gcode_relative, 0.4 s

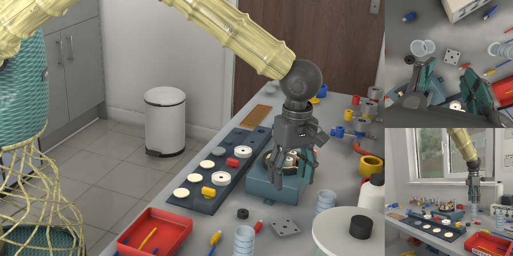R 885 -491 138, 1 0 -100, -93 -36 -1, 64. Camera 679 -1482 747, -1 90 -45, 100 2 1

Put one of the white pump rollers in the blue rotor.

G91 G1 X16.6 Y83.3 Z35.7 A-0.2 B-0.1 C0.0 S33.2
